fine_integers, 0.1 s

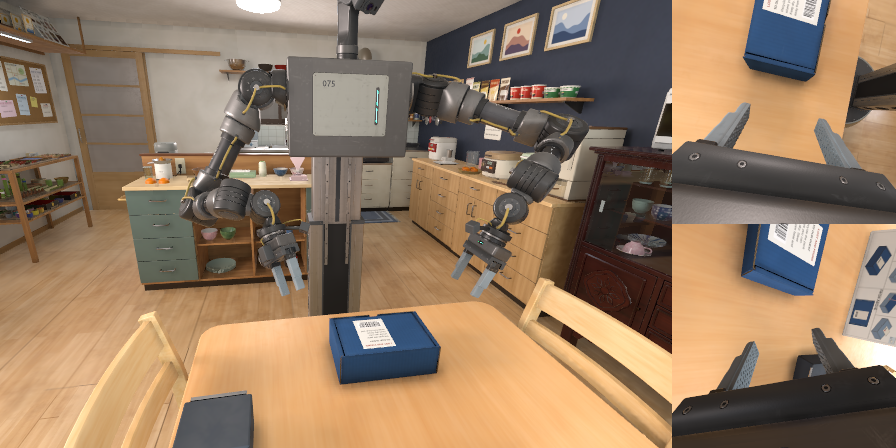R 409 -180 890, 49 30 -82, 70 43 57, 70. L 435 252 893, 1 -42 -91, -100 -3 0, 84. Base. Camera 1139 -186 1290, -94 14 -31, 14 99 2
40854,-18003,88965,13332,24014,7527,6993,43491,25244,89287,20111,-19576,4482,8434,0,0,0

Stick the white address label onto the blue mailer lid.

done
